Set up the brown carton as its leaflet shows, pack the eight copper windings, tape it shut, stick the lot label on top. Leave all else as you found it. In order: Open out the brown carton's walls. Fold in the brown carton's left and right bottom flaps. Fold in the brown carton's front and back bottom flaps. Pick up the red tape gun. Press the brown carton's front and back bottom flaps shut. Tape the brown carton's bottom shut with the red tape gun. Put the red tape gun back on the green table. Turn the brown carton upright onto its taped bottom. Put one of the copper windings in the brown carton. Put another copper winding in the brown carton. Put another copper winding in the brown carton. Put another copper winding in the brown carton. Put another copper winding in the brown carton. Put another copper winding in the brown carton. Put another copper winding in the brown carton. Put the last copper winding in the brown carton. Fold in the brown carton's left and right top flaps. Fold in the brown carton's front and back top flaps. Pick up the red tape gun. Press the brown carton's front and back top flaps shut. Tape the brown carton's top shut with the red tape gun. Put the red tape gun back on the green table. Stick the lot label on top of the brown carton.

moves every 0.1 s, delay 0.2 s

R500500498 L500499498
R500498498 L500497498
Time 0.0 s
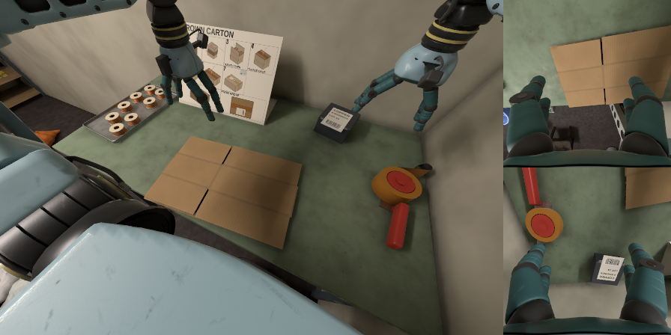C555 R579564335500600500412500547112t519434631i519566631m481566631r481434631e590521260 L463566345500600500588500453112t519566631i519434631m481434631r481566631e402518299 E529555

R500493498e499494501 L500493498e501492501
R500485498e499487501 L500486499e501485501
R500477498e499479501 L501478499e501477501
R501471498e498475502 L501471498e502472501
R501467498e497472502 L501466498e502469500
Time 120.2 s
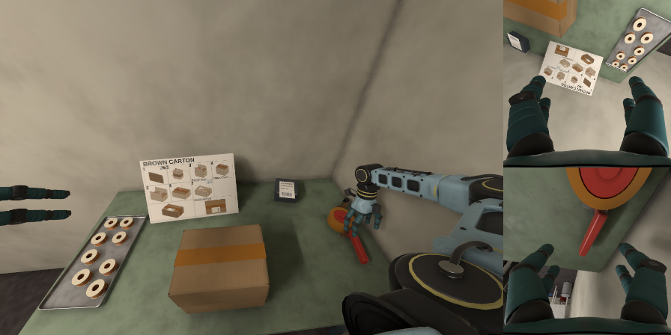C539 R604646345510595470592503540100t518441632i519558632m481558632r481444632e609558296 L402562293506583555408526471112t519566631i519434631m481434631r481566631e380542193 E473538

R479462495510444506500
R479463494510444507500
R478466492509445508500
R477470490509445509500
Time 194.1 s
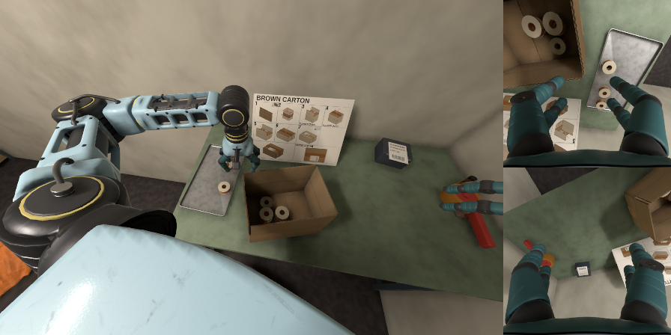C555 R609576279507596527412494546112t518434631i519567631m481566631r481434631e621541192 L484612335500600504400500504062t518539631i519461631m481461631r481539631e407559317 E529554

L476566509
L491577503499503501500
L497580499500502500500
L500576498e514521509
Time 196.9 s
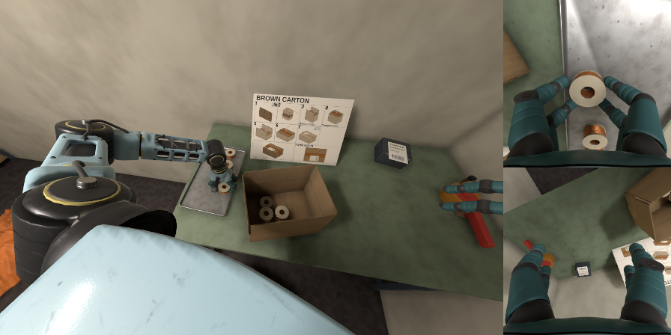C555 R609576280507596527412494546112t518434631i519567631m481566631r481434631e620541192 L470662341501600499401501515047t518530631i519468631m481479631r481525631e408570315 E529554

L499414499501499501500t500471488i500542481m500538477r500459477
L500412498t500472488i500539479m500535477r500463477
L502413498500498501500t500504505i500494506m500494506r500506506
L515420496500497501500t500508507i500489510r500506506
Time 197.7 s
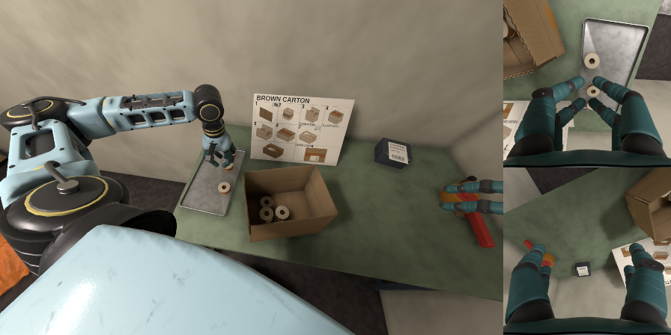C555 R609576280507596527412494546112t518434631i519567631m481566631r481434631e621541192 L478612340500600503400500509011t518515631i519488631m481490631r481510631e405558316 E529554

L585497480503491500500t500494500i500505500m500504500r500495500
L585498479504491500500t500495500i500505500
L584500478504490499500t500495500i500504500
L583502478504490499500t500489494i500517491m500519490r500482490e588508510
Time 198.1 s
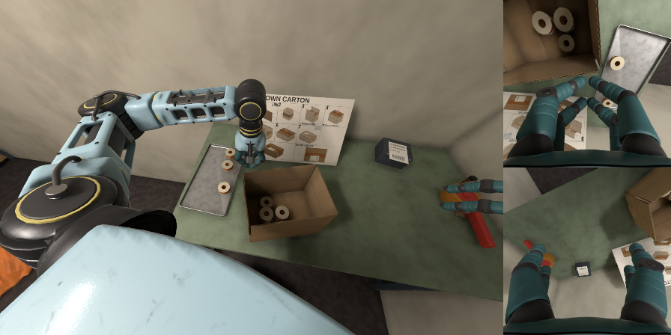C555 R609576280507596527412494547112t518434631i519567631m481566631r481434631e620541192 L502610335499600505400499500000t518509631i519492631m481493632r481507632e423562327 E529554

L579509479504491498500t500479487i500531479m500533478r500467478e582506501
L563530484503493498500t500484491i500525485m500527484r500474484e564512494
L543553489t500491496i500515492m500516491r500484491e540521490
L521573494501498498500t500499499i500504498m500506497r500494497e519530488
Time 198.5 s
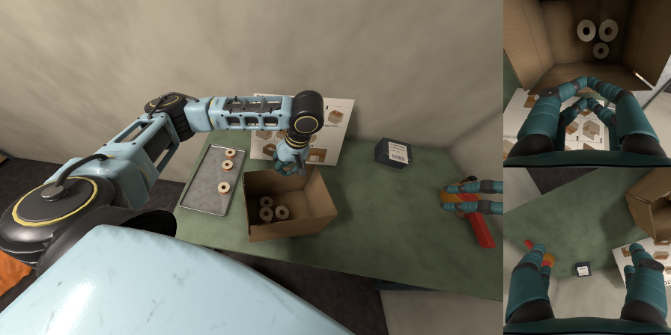C555 R609576279507596527412494547112t518434631i519567631m481566631r481434631e620541192 L529612329497600509401498489000t518505630i519495631m481495631r481505631e452566332 E529554

L507582497501499498500t500500499i500503498m500504497r500496497e507532488
L499586499i500503498
L497585500t500499499
L497576499m500505498r500495498
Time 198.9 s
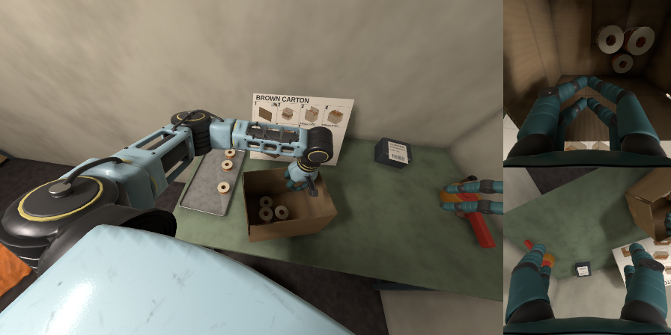C555 R609576279507596527412494546112t518434631i519567631m481566631r481434631e620541192 L538639327497599510401499485000t518507630i519494631m481494631r481506631e463577327 E529554

L498563499
L498541499
Lm500504498r500496498
hold
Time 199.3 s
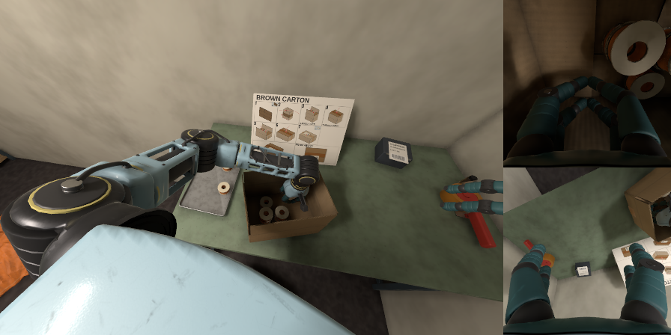C555 R609576279507596527412494546112t518434631i519567631m481566631r481434631e620541192 L538661327497599510401499485000t518507630i519494630m481494631r481506631e465585322 E529554

hold
hold
L498500500
hold
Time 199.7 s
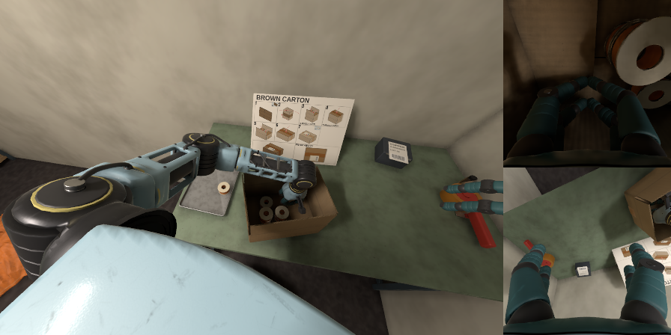C555 R609576279507596527412494546112t518434631i519567631m481566631r481434631e620541192 L538663327498599510401500485000t518507630i519494630m481494631r481506630e465586322 E529554

hold
L497500500
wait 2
L498500500
hold
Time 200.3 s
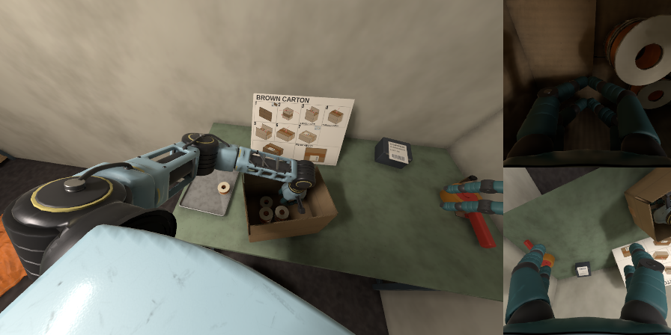C555 R609576279507596527412494546112t518434631i519567631m481566631r481434631e620541192 L537663327498599510401500485000t518507630i519494630m481494631r481506630e465586322 E529554

hold
L499472500t500501500i500500499m500500499r500500499
L499445500t500514502i500485502m500485502r500515502e494478513
L499423500t500526502i500470502m500469502r500531502e493469517
L498418500t500531501i500467501m500466501r500534501e496467516
L498417499t500522499m500475499r500525499e499468514
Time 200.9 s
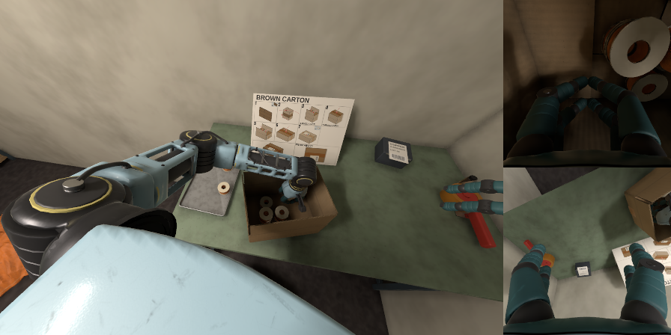C555 R609576279507596527412494546112t518434631i519567631m481566631r481434631e620541192 L537653327499599510401501485009t518514631i519489631m481488631r481512631e462581325 E529554

L496418500500502501500m500488498r500512498e500469512
L487424502500509501500t500503499i500495499e491469512
L474435505499518502500i500499499
L460456508498528502500t500499500m500501500
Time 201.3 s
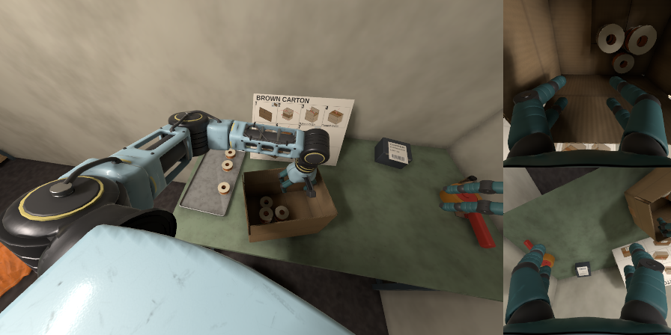C555 R609576279507596527412494546112t518434631i519567631m481566631r481434631e620541192 L537626327499599511401501487064t518540631i519461632m481460632r481540631e460571330 E529554

L450476510498534503500m500501500r500499500
L445490511498538503500
L444497511498539503500
L444499510498540503500m500501500r500499500
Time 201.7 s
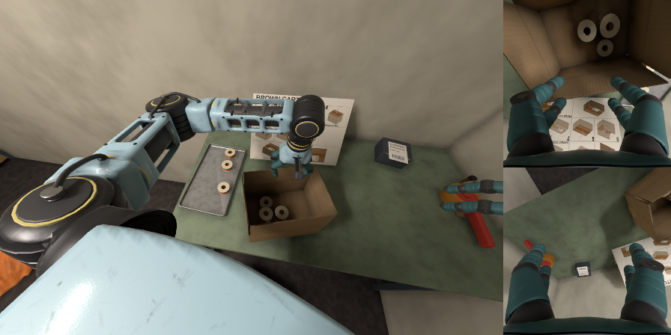C555 R609576279507596527412493546112t518434631i519567631m481566631r481434631e620541192 L525611330501600510402499518063t518540631i519460631m481460631r481541631e446565332 E529554

L445499510498540503500r500499500
L444499510498540503500
L444499511498540503500
L444500511498540503500
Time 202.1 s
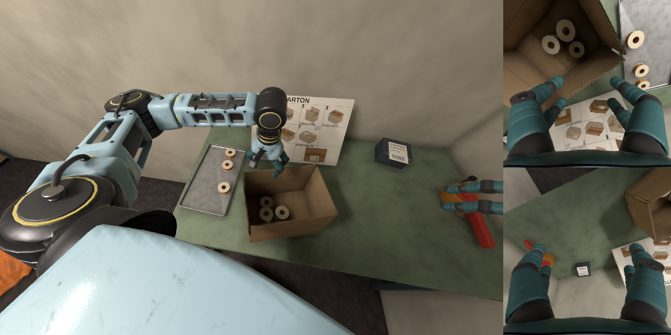C555 R609576279507596527412494546112t518434631i519567631m481566631r481434631e620541192 L507611333502600507420498560063t518540631i519460631m481460631r481540631e426562328 E529554

L445500510498539503500
L445500510498539502500
L446503510498539502500
L449514510499539502500
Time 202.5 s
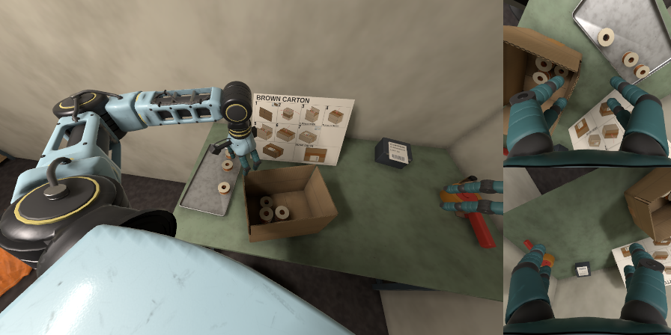C555 R609576279507596527412494546112t518434631i519567631m481566631r481434631e620541192 L488611337502600504455498589063t518540631i519460631m481461631r481539631e410558320 E529554

L455529508499537503500
L469549506499531502500
L483566503499523502500
L494576501500517501500
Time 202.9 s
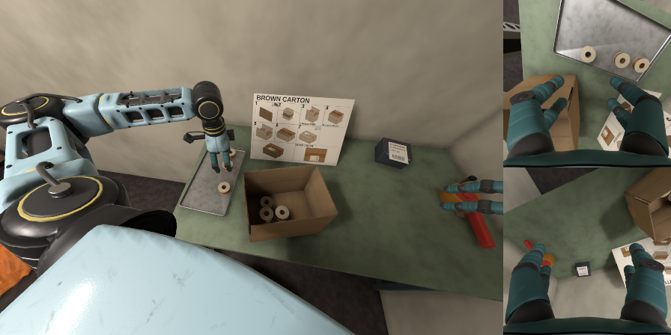C555 R609576280507596527412494546112t518434631i519567631m481566631r481434631e621541192 L472617340501600501497499600063t518540631i519460631m481461631r481539631e400556311 E529554

L499579499500512501500i500501500e514520511
L500575498501508500500
L500566497501505500500
L499544498
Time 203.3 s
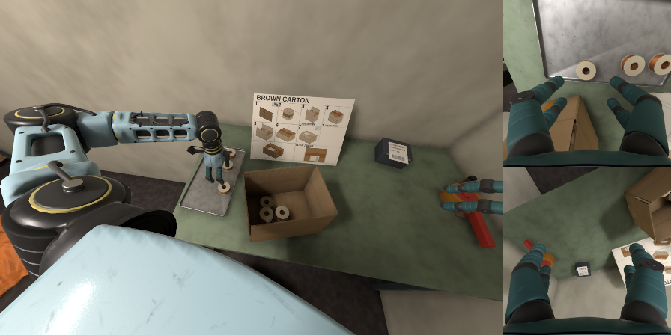C555 R609576280507596527412494546112t518434631i519567631m481566631r481434631e620541192 L469642341500600499517501598063t518540631i519461631m481461631r481539631e404562313 E529554

L500523498
hold
hold
hold
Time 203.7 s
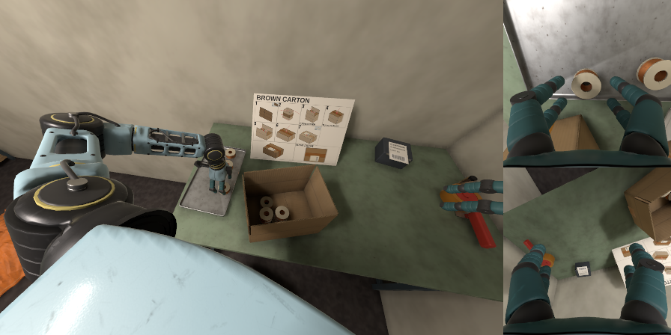C555 R609576279507596527412494546112t518434631i519567631m481566631r481434631e620541192 L469656341500600499521501598062t518540631i519461631m481461631r481539631e406566315 E529554

L500499499
hold
L500499499
L501498499
hold
L501499499
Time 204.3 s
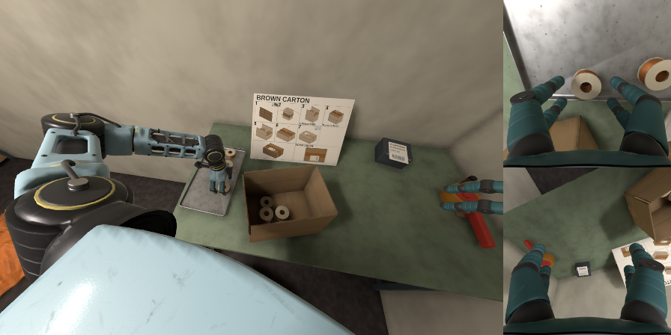C555 R609576280507596527412494546112t518434631i519567631m481566631r481434631e620541192 L469656340500600500521500598062t518540631i519461631m481461631r481539631e406566315 E529554

hold
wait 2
L499507499t500495500i500505500m500505500r500495500
L499514499
L499521499t500495500i500505500m500505500r500495500
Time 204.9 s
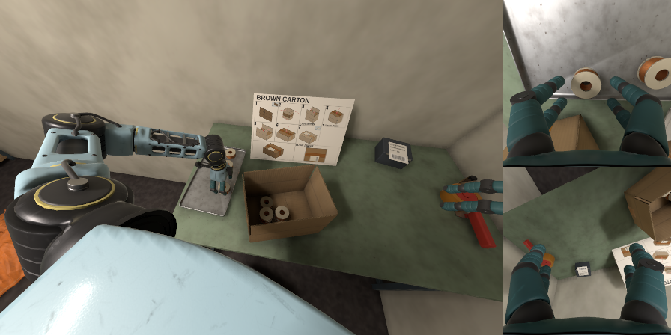C555 R609576280507596527412494546112t518434631i519567631m481566631r481434631e620541192 L470656340500600500520500598062t518539631i519461631m481461631r481539631e407566315 E529554

L500521499t500495500i500505500m500505500r500495500
L500515499t500495500i500505500m500505500r500495500
Lt500495500i500505500m500505500r500495500
Lt500495500i500505500m500505500r500495500
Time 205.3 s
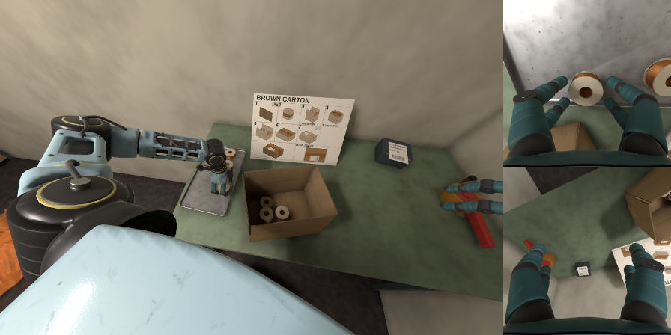C555 R609576280507596527412494546112t518434631i519567631m481566631r481434631e620541192 L470663340500600500520500598050t518533631i519467631m481466631r481534631e409569316 E529554

L499500499t500495500i500505500m500505500r500495500
Lt500495500i500505500m500505500r500495500
Lt500495500i500505500m500506500r500495500
Lt500495500i500505500m500506500r500495500
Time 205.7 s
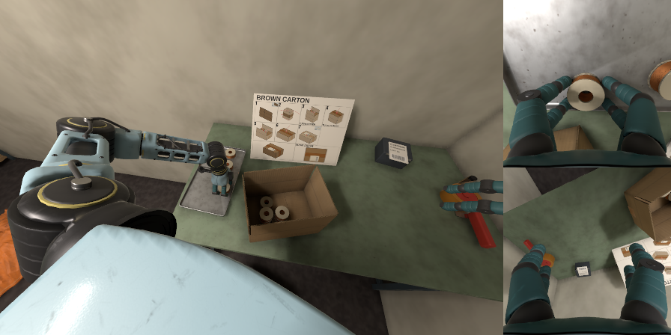C555 R609576280507596527412494546112t518434631i519567631m481566631r481434631e620541192 L470664340500600500521500598039t518527631i519472631m481472631r481528631e409569316 E529554

Lt500495500i500505500m500506500r500495500
Lt500498500i500499500m500501500r500495500
L500495499t500501500r500495500
L500473499t500493498i500510498m500511497r500491498
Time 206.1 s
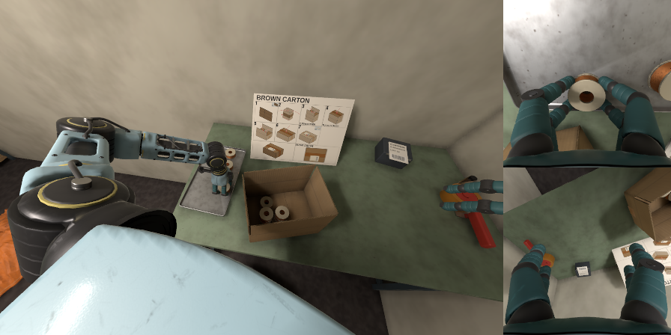C555 R609576280507596527412494546112t518434631i519567631m481566631r481434631e620541192 L470664340500600500520500598031t518523631i519476631m481476632r481524631e409569316 E529554

L500447499500499500500t500483494i500527490m500528489r500477491
L500427499500496500500t500476490i500537483m500536482r500469484
L499418499500493500500t500475489i500538480m500537480r500465481
L499416499500491500500t500473487i500540477m500539477r500462478
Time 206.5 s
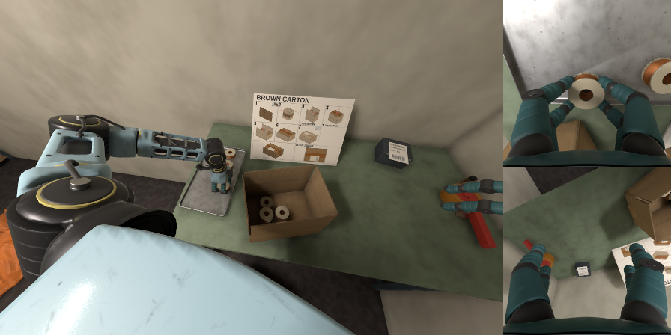C555 R609576279507596527412494546112t518434631i519567631m481566631r481434631e620541191 L470654340500600500520500598028t519521631i519477631m481479631r481521631e405564314 E529554

L501417499500489500500t499472486i500541475m500540475r500461476
L508422497500484499500
L516429495500479499500t499473487
L529448493501472499500
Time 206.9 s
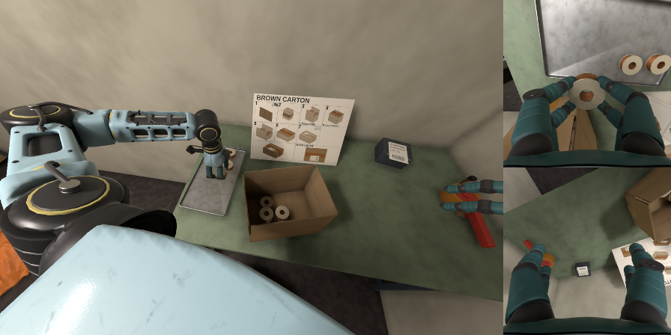C555 R609576280507596527412494546112t518434631i519567631m481566631r481434631e621541192 L470626341501600501509499600026t520520630i519478631m481479631r481520631e400556311 E529554

L541468490501466499500e527503526
L550485489501462498500
L553494488501461498500
L553498487501461498500
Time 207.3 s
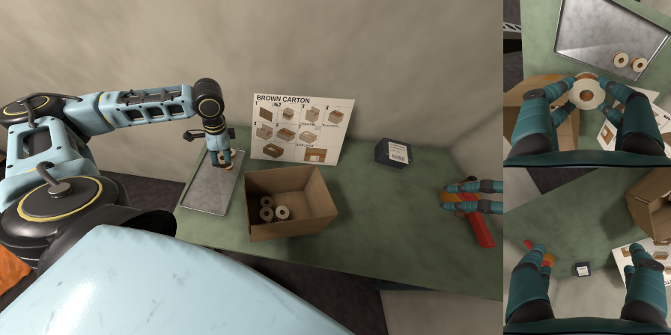C555 R609576280507596527412494546112t518434631i519567631m481566631r481434631e621541192 L480610338501600503476498597026t520520630i519478631m481480631r481520630e407557318 E529554

L553499487502461498500
L552499487502461498500
L553499487502461497500
L553499487502461497500
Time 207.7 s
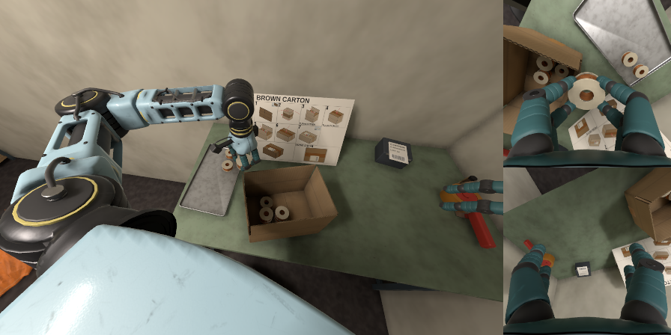C555 R609576279507596527412494547112t518434631i519567631m481566631r481434631e620541192 L496610335501600505440497580026t520520630i519478631m481480631r481520630e419560325 E529554

L553499487502461497500e556506512
L552499487502461497500e557504508
L552500487502461497500
L552506488502461497500
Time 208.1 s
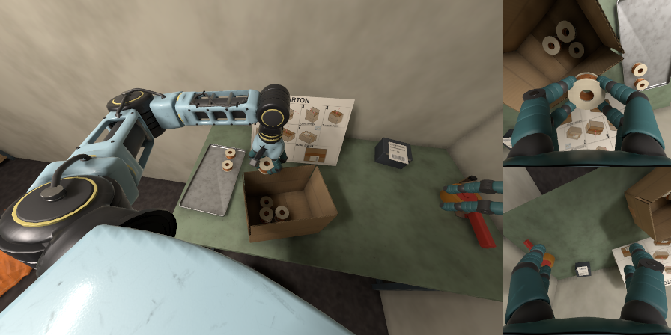C555 R609576279507596527412494547112t518434631i519567631m481566631r481434631e620541192 L514610332501600507411497546026t520520630i519478631m481480631r481520630e437563331 E529554

L549516488502463497500
L538538491502472498500
L523558494501482498500
L510573497501491499500
